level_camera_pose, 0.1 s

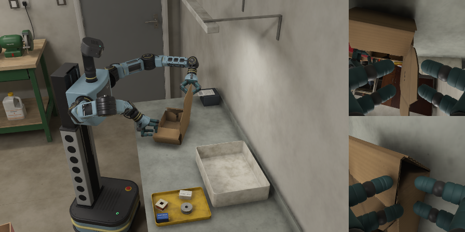R -138 1161 1659, 65 76 -2, -75 64 14, 23, tips 19 -23 110, 19 16 109, -19 15 108, -19 -12 104. L 70 1063 1940, -14 63 -76, 99 11 -9, 29, tips 19 23 110, 19 -22 110, -19 -22 110, -19 22 111. Base. Camera 1222, -1 53 85, 100 2 0
R466790665565576498425564514023t500500500i500500500m500500500r500500500 L518766735486563424599511491029t500500500i500500500m500500500r500500500 B500500500

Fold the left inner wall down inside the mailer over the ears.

R466793664563577498424563515008t500507498i500499500r500497504 L512770740484563424587545519034t500503501i500495501m500495501r500504500
